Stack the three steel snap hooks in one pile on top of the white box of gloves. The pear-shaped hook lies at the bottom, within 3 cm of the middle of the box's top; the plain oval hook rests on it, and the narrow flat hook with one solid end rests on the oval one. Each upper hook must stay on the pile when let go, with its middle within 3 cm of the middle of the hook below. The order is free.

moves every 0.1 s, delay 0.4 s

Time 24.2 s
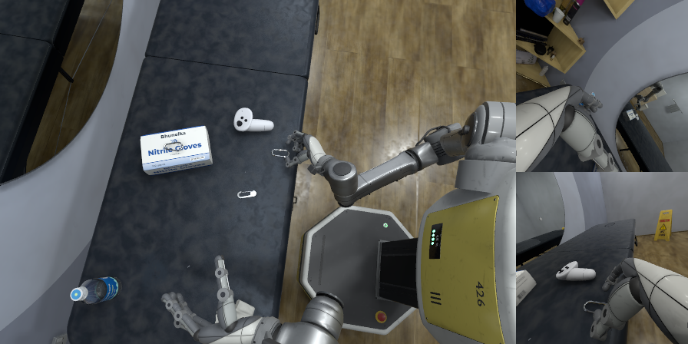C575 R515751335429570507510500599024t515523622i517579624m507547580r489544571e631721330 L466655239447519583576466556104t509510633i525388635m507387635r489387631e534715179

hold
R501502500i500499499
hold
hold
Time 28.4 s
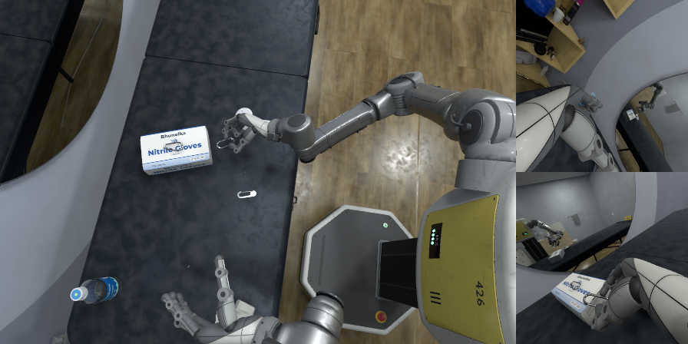C575 R465729335431557454444500583008t517532622i519565624m507548572r489545564e593703368 L466655239447519583576466556104t509510633i525388635m507387635r489387631e534715179

R463499501507487493500e448458510
R467500502505490496500e455467503
R472501502503494498500e465479496
R477501501502496499500e473489492
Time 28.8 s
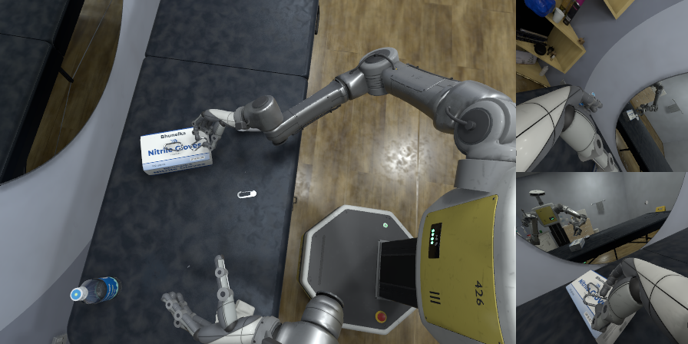C575 R445729335448565444426500567007t517533622i518565624m507548571r489545563e571688376 L466655239447519583576466556104t509510633i525388635m507387635r489387631e534715179

R482501500e479495491
R489501500
Rt500504499
Rt500503499m500500501r500500501
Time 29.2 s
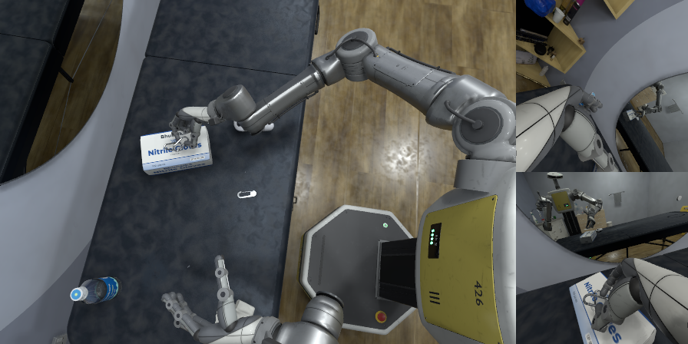C575 R432730336459570441418500557007t517533622i518565624m507548571r489545563e557679375 L466655239447519583576466556104t509510633i525388635m507387635r489387631e534715179

Rt500503499
Rt500503499m500500502
R500502499t500503499r500500501
R499508500
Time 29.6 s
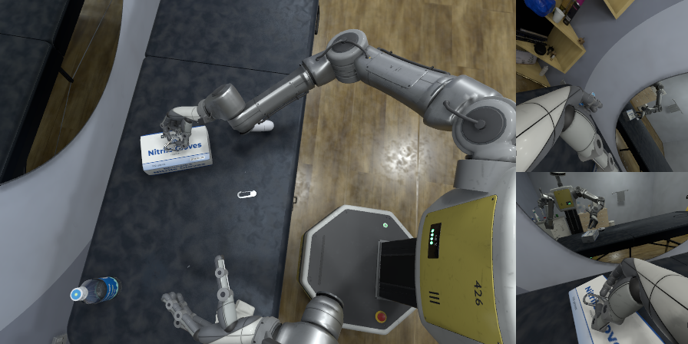C575 R428731336460571441417500556007t517533622i518565624m507548571r489545563e554678374 L466655239447519583576466556104t509510633i525388635m507387635r489387631e534715179

R499512501
R499513501500501500500
R500510500
R501507500
R501503500
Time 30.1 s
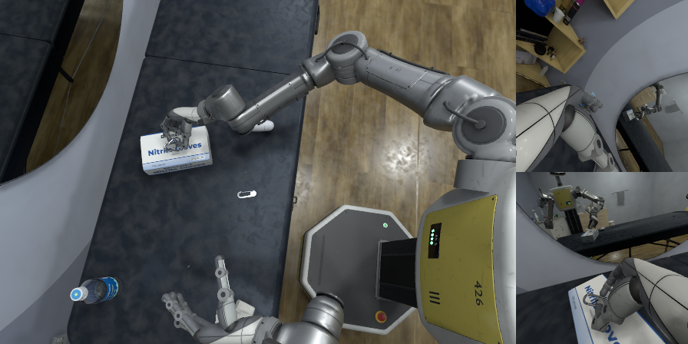C575 R428732336460571441417500556007t517532622i518565624m507548573r489545565e553679373 L466655239447519583576466556104t509510633i525388635m507387635r489387631e534715179

R501501499t499503499
hold
Rt499503499
Rt499503499
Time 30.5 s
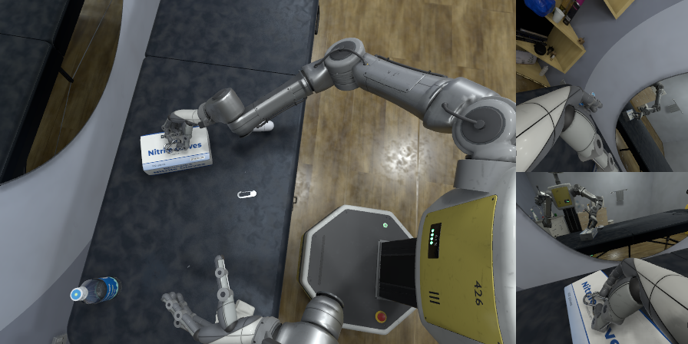C575 R427737337460570441418500557007t517532622i518565624m507548573r489545565e553682371 L466655239447519583576466556104t509510633i525388635m507387635r489387631e534715179

Rt499503499
Rt499503499
R501498498t499503499
Rt499503499
Rt499503499
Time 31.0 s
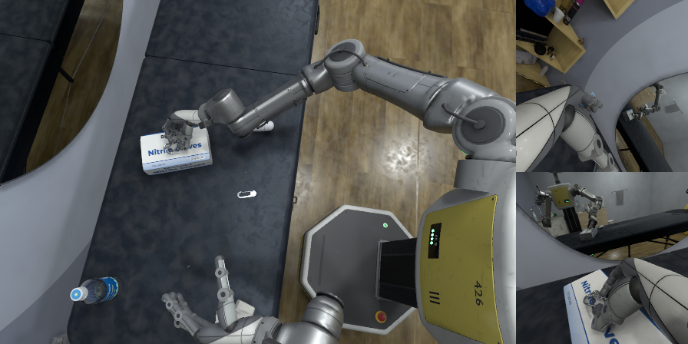C575 R427738337460571442418500557008t517532622i518565624m507548573r489545565e553683371 L466655239447519583576466556104t509510633i525388635m507387635r489387631e534715179

Rt499503499
Rt499503499
Rt499502500i500497499
R501499499t500501500i500499500
R501500499t500499500i500501500
hold
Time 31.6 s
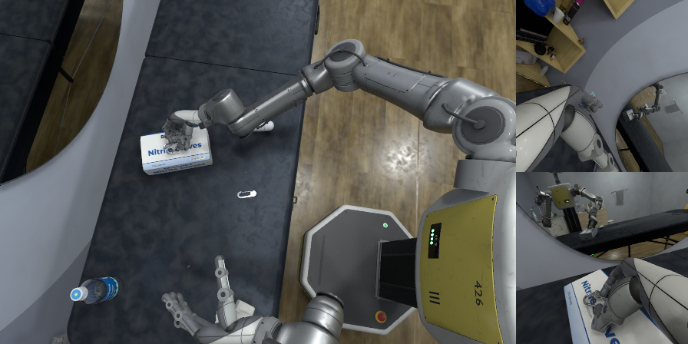C575 R427738336460571442418500557008t517532622i518565624m507548573r489545565e553683371 L466655239447519583576466556104t509510633i525388635m507387635r489387631e534715179

R501499499i500501499
R501498499t500499500
R501496499t499497500i499503500
R501494499t499493500i499508500m500500502r500499502
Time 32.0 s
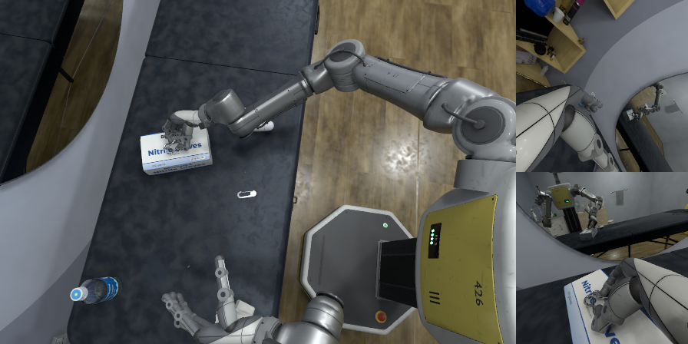C575 R427738336460571442418500557010t516531622i518566624m507548573r489545565e553683370 L466655239447519583576466556104t509510633i525388635m507387635r489387631e534715179

R501493499t499493500i499509500m500499504r500499504
R501494499t499496500m500499505r500499505
Rt500499500m500500504
Rt500501500r500500502
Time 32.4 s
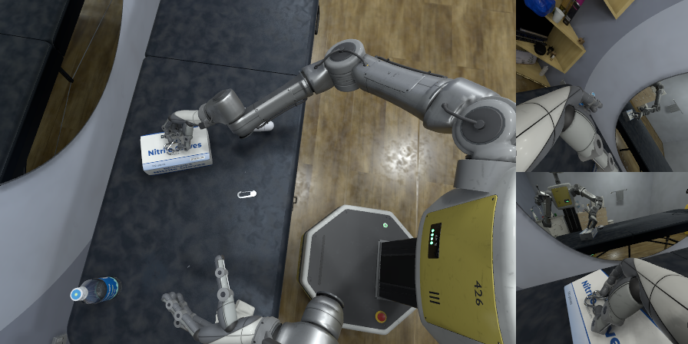C575 R427737336460571442418500557015t516528622i518570624m507548574r489545565e553683371 L466655239447519583576466556104t509510633i525388635m507387635r489387631e534715179

Rm500500502r500500501
R501498499t500501500r500500501
R503491498
R507483496
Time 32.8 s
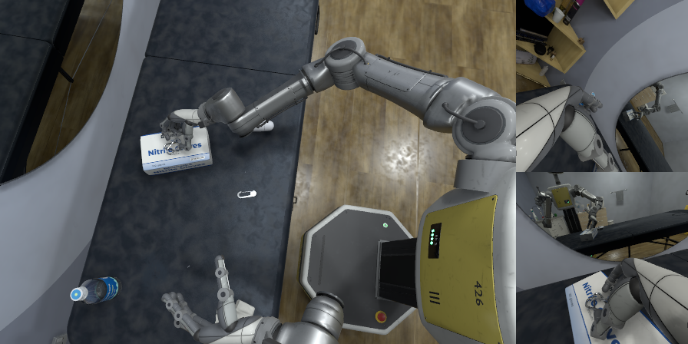C575 R427736336460571442418500557021t515524622i517576624m507547579r489544570e553682371 L466655239447519583576466556104t509510633i525388635m507387635r489387631e534715179

R517481493499504501500
R527485487497508502500e526516503
R538491482495512504500e538532496
R545496479493515506500e547544486
R552502476494517506500e552551477
